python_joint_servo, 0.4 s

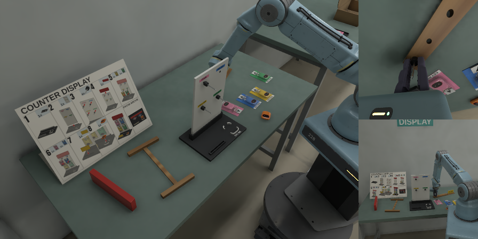R joints 57 60 -4 95 -12 19 -142, 332 -501 27, -1 -18 -98, -100 8 0, 14. Torso joints 530. Base. Camera 897 359 850, -29 -65 -70, -91 41 0
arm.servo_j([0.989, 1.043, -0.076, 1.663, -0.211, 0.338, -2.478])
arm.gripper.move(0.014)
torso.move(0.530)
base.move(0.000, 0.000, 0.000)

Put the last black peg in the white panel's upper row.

arm.servo_j([0.962, 0.962, -0.109, 1.742, -0.183, 0.268, -2.407])
arm.gripper.move(0.000)
